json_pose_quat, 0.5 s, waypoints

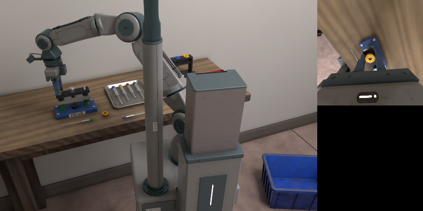R 384 490 119, 0 -1 -100, 99 -11 0, 29. Base. Camera -820 242 808, 82 -12 -56, -15 -99 -1
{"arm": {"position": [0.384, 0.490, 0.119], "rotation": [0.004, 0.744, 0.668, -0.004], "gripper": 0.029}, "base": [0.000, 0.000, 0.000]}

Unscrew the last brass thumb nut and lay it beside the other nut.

{"arm": {"position": [0.384, 0.491, 0.120], "rotation": [0.005, 0.536, 0.844, -0.003], "gripper": 0.000}}
